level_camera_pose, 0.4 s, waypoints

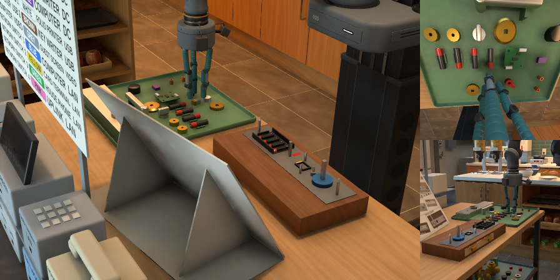R -33 705 1534, -1 100 0, -96 0 28, 27. Camera 1567, 0 49 87, 100 -1 0
R492676634499600500404500528027

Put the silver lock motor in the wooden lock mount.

R491681632499600500404500529027
